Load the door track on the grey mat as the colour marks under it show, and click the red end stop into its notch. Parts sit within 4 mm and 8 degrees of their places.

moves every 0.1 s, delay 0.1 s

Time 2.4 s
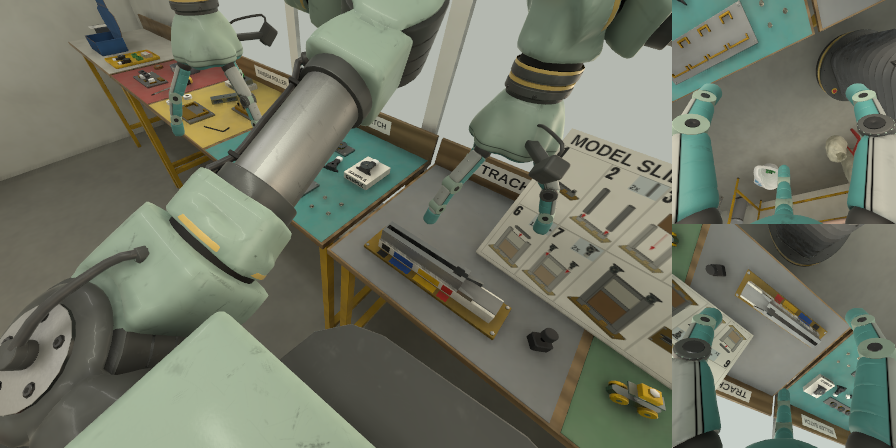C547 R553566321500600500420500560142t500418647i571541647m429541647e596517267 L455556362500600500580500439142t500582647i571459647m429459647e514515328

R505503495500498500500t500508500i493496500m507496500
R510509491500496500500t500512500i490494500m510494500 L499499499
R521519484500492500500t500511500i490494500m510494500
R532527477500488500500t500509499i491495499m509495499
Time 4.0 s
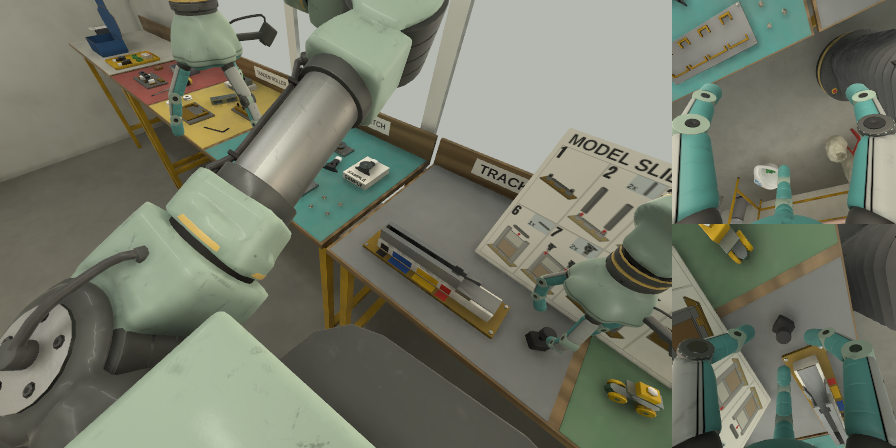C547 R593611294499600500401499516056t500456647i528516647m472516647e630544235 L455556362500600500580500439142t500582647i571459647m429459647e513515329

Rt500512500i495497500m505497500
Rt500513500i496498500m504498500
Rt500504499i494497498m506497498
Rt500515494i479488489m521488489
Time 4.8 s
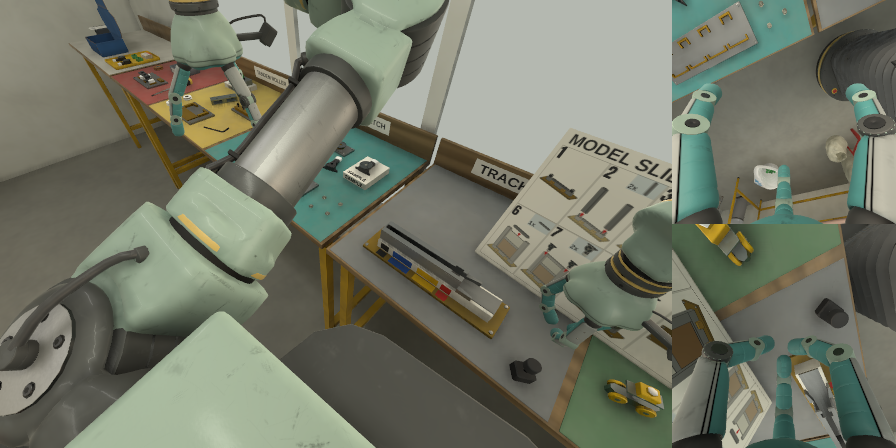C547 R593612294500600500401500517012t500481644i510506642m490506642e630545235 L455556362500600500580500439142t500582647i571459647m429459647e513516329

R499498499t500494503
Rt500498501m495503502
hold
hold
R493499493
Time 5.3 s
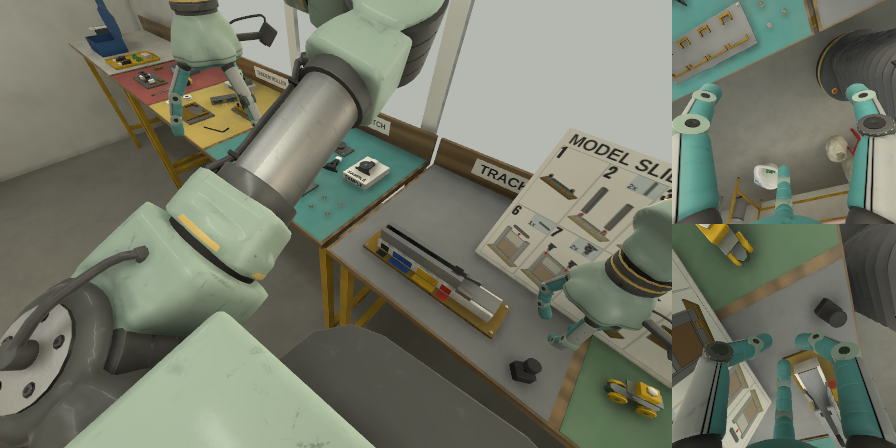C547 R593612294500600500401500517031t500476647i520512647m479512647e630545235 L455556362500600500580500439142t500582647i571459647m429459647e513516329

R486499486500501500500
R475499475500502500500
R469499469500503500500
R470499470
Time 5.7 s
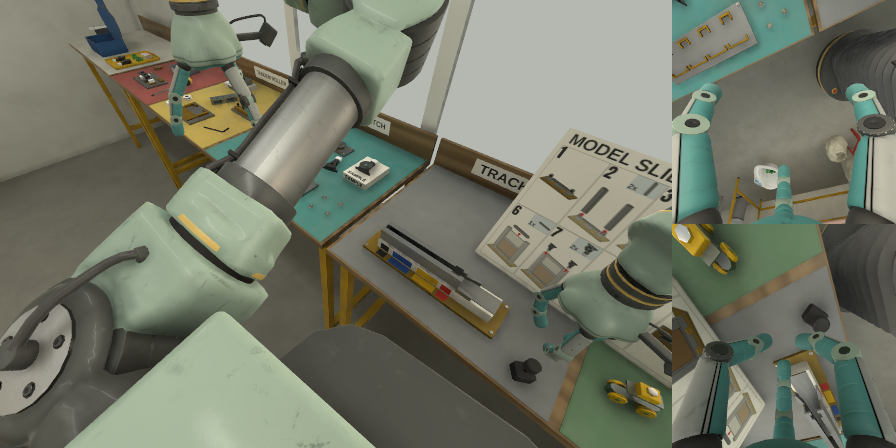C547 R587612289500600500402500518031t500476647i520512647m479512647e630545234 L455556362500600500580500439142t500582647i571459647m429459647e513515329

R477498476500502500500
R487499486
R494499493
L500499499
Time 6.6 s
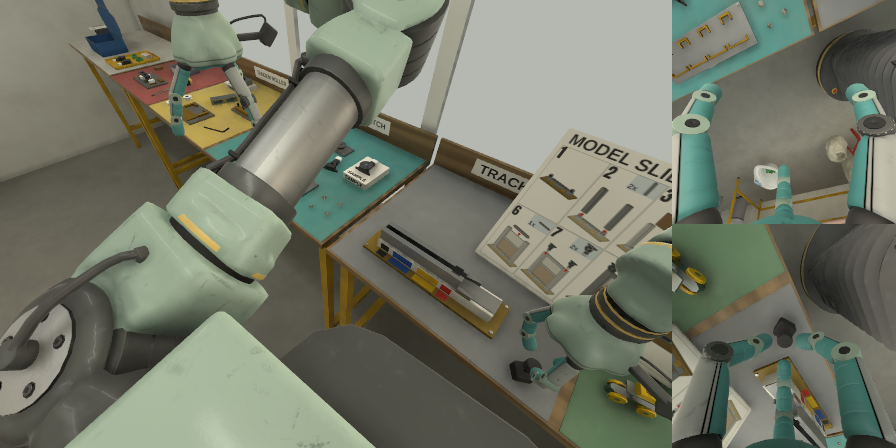C547 R580613281500600500402500520031t500476647i520512647m479512647e631547233 L455556362500600500580500439142t500582647i571459647m429459647e513516329

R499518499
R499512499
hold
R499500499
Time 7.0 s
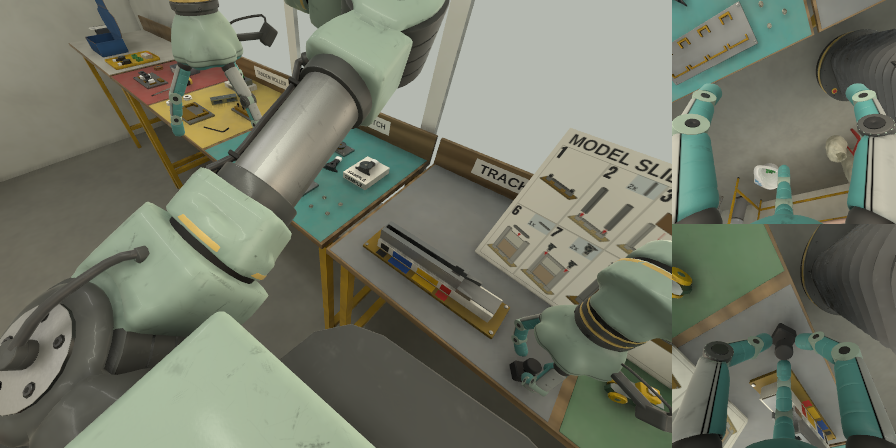C547 R580618281500600500402500520031t500476647i520512647m479512647e631551234 L455556362500600500580500439142t500582647i571459647m429459647e513516329

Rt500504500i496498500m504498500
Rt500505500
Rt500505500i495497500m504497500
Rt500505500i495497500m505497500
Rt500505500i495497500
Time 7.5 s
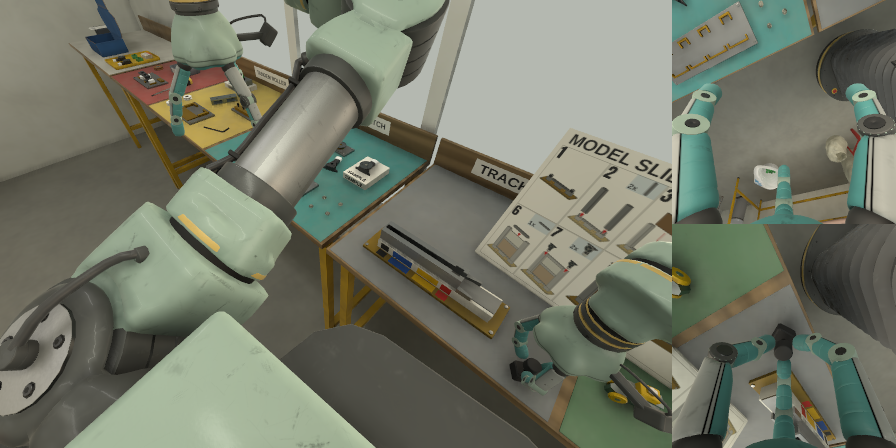C547 R580619281500600500402500520023t500480647i517510647m483510647e631552234 L455556362500600500580500439142t500582647i571459647m429459647e513516329

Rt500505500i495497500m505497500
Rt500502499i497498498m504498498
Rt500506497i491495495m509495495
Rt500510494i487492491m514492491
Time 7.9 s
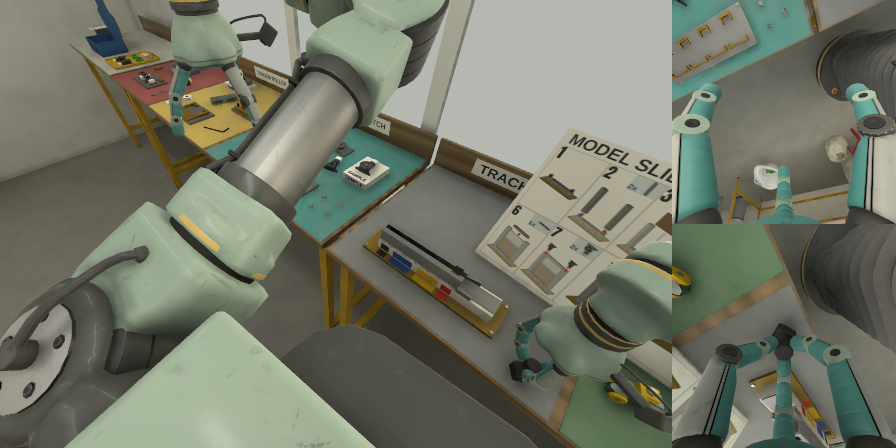C547 R580618281500600500402500520018t500483648i514508648m485509648e631551234 L455556362500600500580500439142t500582647i571459647m429459647e513516329

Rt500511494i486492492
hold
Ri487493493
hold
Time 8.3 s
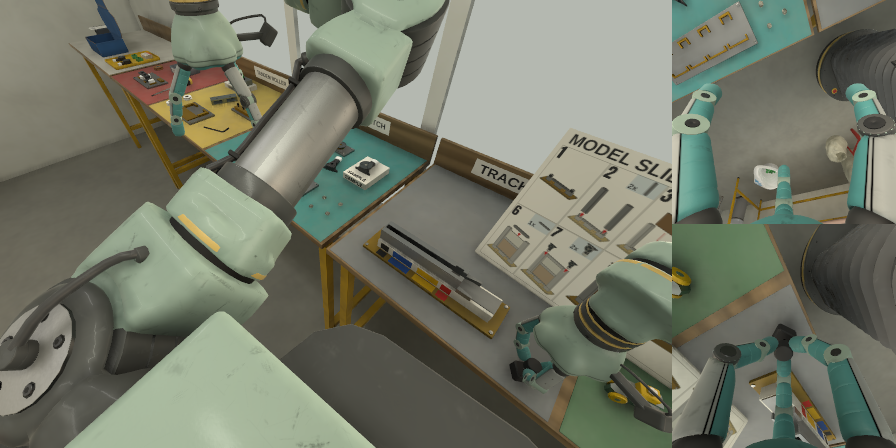C547 R580619281500600500402500520016t500484646i514507646m486508646e631552234 L455556362500600500580500439142t500582647i571459647m429459647e513516329

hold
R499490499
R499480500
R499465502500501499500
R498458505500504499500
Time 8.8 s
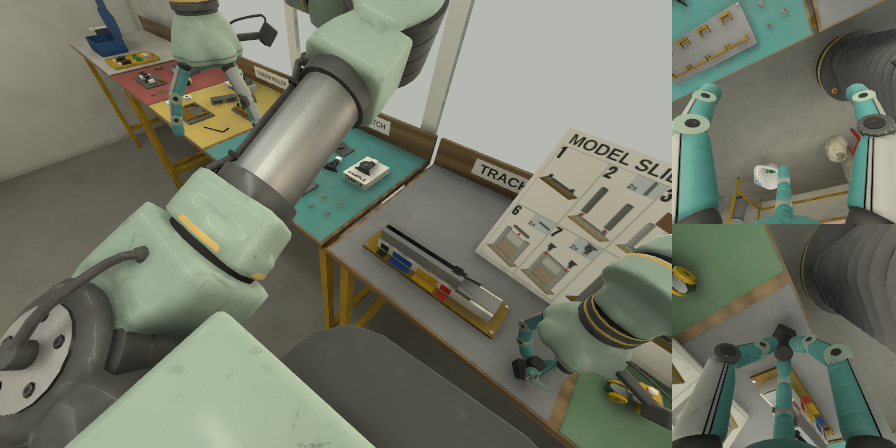C547 R579613281500600500402500521016t500484646i514507646m486508646e631548234 L455556362500600500580500439142t500582647i571459647m429459647e513516329

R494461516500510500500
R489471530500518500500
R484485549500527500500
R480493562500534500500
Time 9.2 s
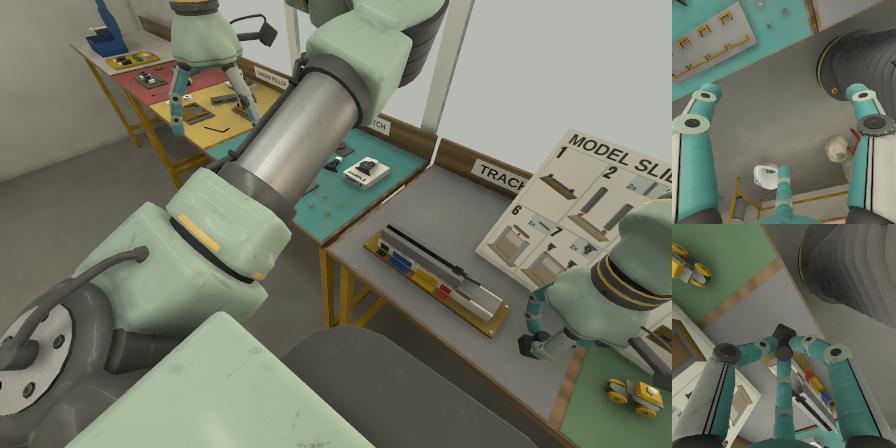C547 R577602291500600500408500538016t500484646i514507646m486508646e626542242 L455556362500600500580500439142t500582647i571459647m429459647e513516329

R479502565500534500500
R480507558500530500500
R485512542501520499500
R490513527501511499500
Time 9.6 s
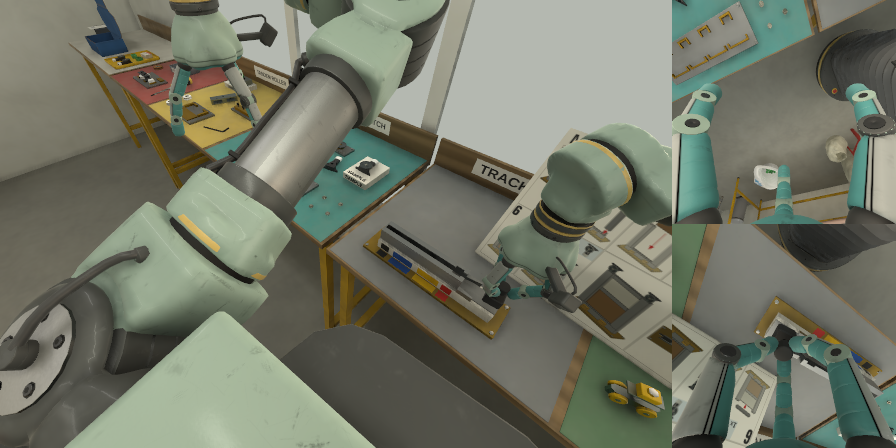C547 R571604310500600499426501567016t500484646i514507646m486508646e618544255 L455556362500600500580500439142t500582647i571459647m429459647e513516328

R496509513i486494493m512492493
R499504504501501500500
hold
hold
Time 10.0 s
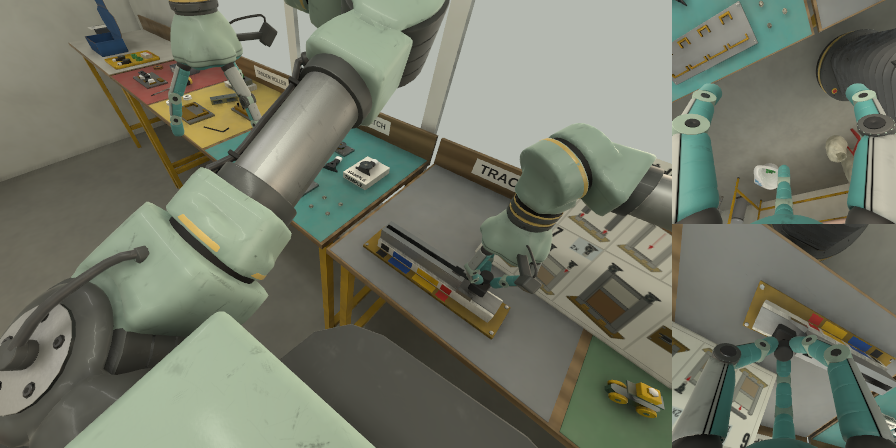C547 R569607315501600499430501572016t500484646i513508646m485508646e613547261 L455556362500600500580500439142t500582647i571459647m429459647e513515329

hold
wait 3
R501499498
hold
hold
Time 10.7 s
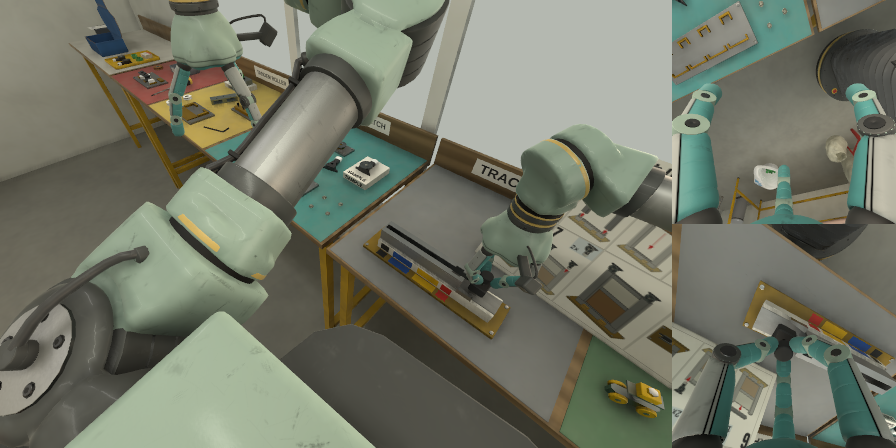C547 R569607315501600500430501572016t500484646i513508646m485508646e613547261 L455556362500600500580500439142t500582647i571459647m429459647e513515329

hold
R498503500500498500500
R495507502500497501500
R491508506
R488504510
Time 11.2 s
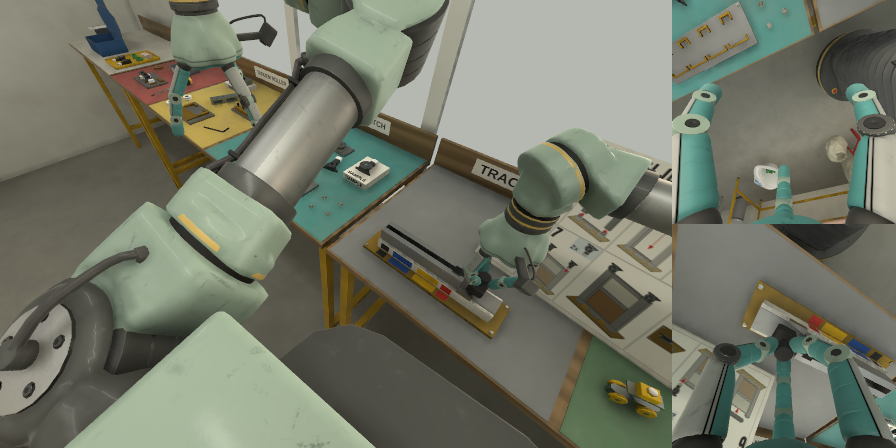C547 R568609316500600499428500570016t500484646i513508646m485508646e612549262 L455556362500600500580500439142t500582647i571459647m429459647e513515329

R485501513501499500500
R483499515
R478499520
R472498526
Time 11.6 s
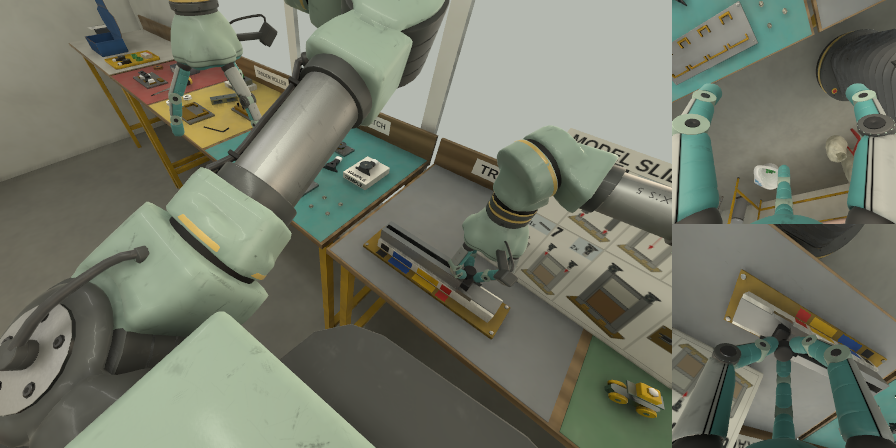C547 R563610321500600500428500569016t500484646i513508646m485508646e609549265 L455556362500600500580500439142t500582647i571459647m429459647e513515329

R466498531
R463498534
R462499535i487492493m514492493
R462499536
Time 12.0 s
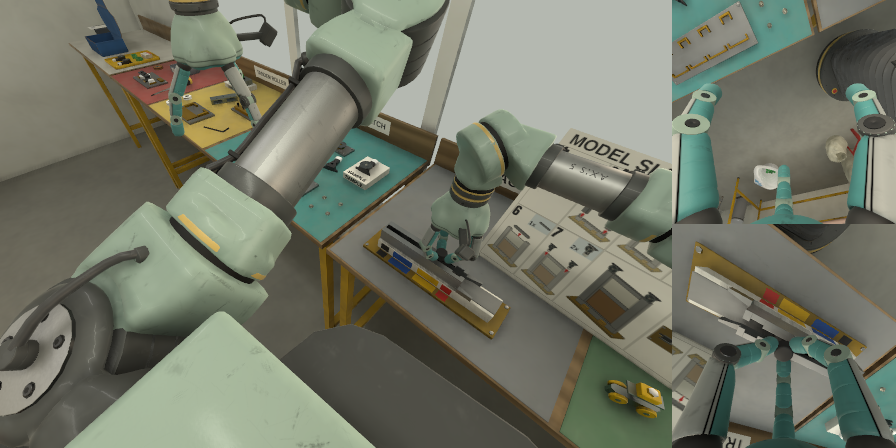C547 R551610332500600500428500569016t500484646i513508646m485508646e596549275 L455556362500600500580500439142t500582647i571459647m429459647e513515329

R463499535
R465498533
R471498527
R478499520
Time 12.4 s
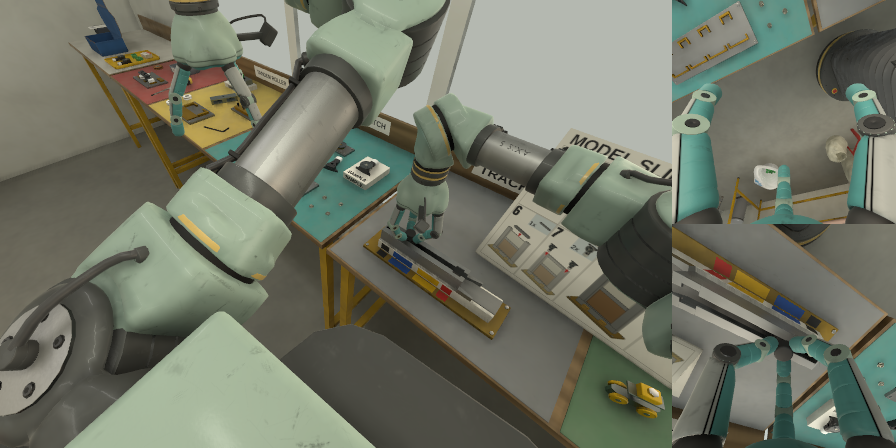C547 R539610344500600500428500569016t500484646i514508646m486508646e578549284 L455556362500600500580500439142t500582647i571459647m429459647e514515328

R486499512
R491499507t500507497i490495495m510494495
R495499503t500503499i496498498m503498498
Rt500499500i501500500m499500500
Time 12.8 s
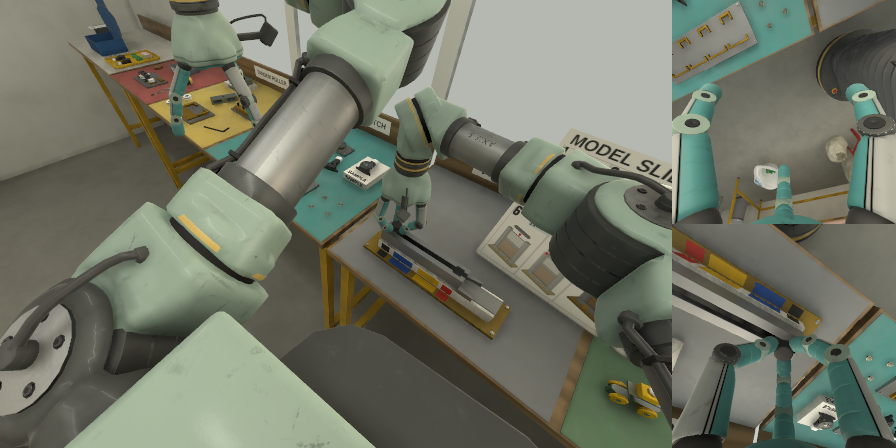C547 R533610350500600500428500569017t500483646i514508646m485508646e567549287 L455556362500600500580500439142t500582647i571459647m429459647e514515328

Rt500498500i502501500m498501500
Rt500497500i503502500m497502500
Rt500496500i504502500m497502500
Rt500495500i505503500m496503500
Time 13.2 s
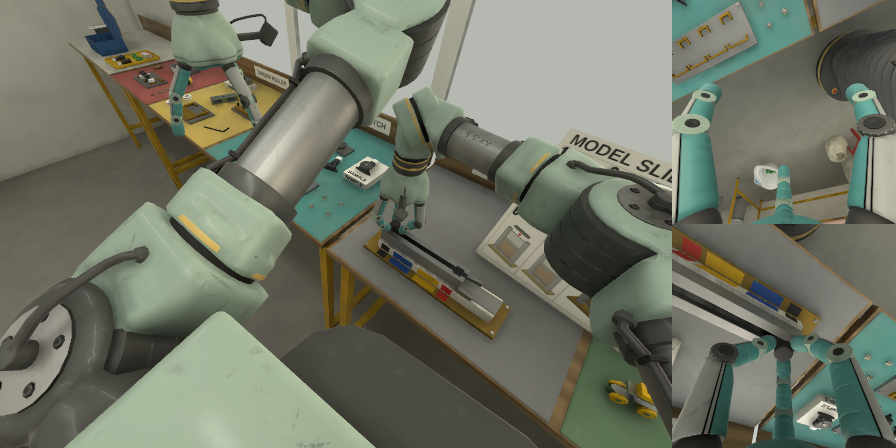C547 R533610350500600500428500569022t500481646i516509646m483509646e567549287 L455556362500600500580500439142t500582647i571459647m429459647e514515328

hold
hold
hold
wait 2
R500490498
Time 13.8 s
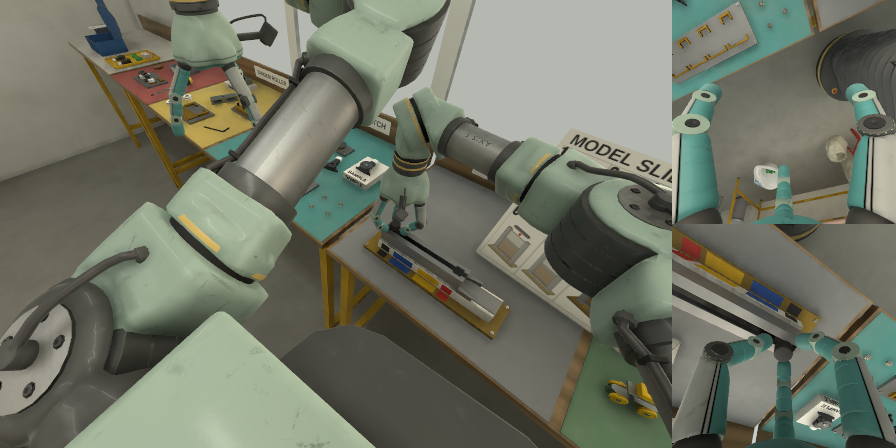C547 R533610350500600500428500569031t500476646i521512646m479512647e567549287 L455556362500600500580500439142t500582647i571459647m429459647e514515328

R501481498t500499500i501501500m499500500
R503469496500499500500
R508465491500498500500
R518471481500495500500
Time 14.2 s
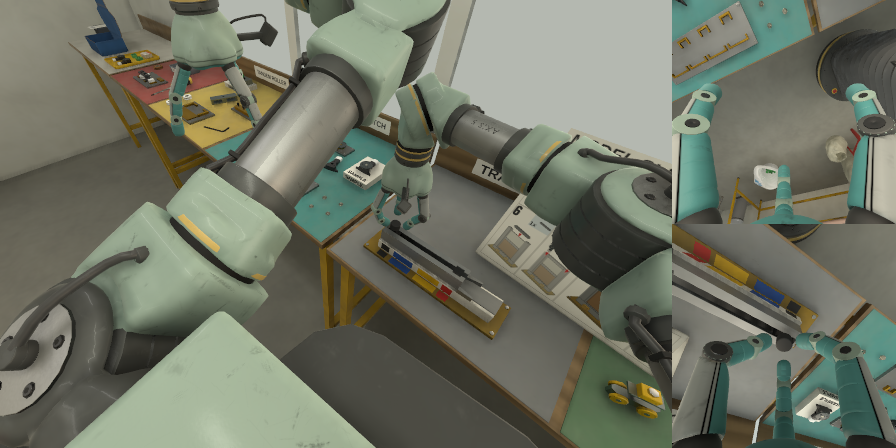C547 R534602349500600500427500568033t500475646i521512646m479512647e568543287 L455556362500600500580500439142t500582647i571459647m429459647e514515328

R529482470500493500500
R543494458500489500500
R553499450500486500500
R559502444499484500500
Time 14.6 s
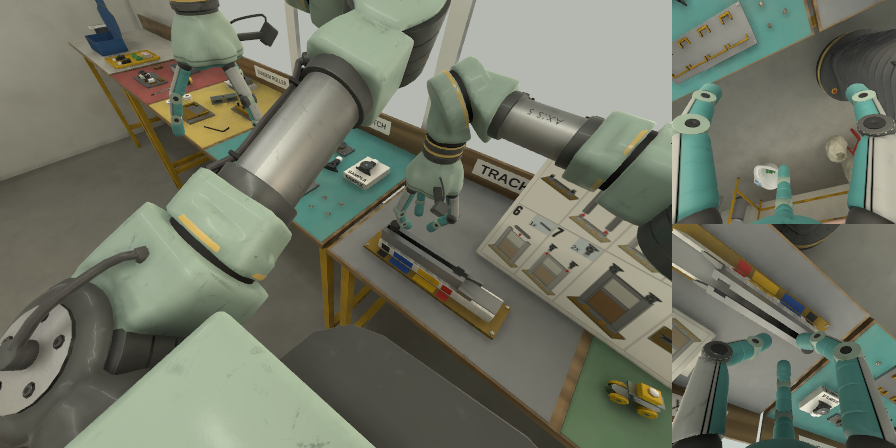C547 R544598339500600501421500561033t500475646i521512647m479512647e581540282 L455556362500600500580500439142t500582647i571459647m429459647e514515328

R561503441499484500500
R561503441499484500500
R561503441499484500500
R560502441499484500500
